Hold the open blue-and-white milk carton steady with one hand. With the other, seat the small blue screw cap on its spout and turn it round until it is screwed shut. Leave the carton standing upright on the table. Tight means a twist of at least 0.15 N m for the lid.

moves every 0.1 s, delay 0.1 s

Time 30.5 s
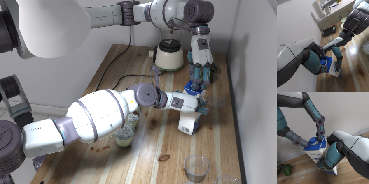C537 R551668457542557570585501448061t522516653i529597655m506598654e408638371 L551644457500600500484500599035t521470653i534416654m509413654e486621570

Lt500499500
Rt499514499i501491499 L500499500t500499500
L500497500
L500496500500499500500
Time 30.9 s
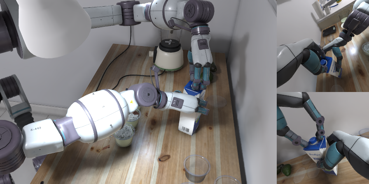C537 R551668457542557570585501448062t522515653i530597655m506597654e408639371 L551643457500600500484500599034t521469653i534415654m509415654e486621570

L500498500500495500500
L500500500500489500500
L500500500500480500500
L499500500500471500500
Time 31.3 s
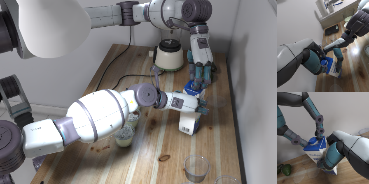C537 R551668457542557570585501448062t522515653i530597655m506597654e408638371 L551643457500600500474500596033t521469653i534415654m509415654e486622570

L499501499501463500500
L499501499501457499500e496497505
L500500498501454499500
L499500498500453499500
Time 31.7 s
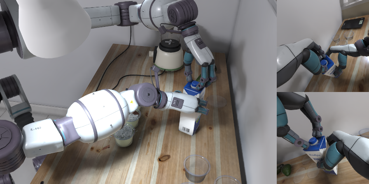C537 R551668457542557570585501448062t521515653i530597655m506597654e408638371 L551643457500600500428500570033t521469653i534415654m509415654e483623572

Rt501515499i499492499 L500500498501453499500
L500500499501452499500
L500499499502453499500
L500500499502456499500
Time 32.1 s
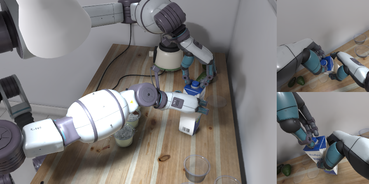C537 R551668457542557570585501448062t522516653i530597655m506598654e408639371 L551643456500600499400500503033t521469653i534415654m509415654e491615566

L500500499502463499500
L501500499502471500500
L500500500501481500500
L500500500501489500500
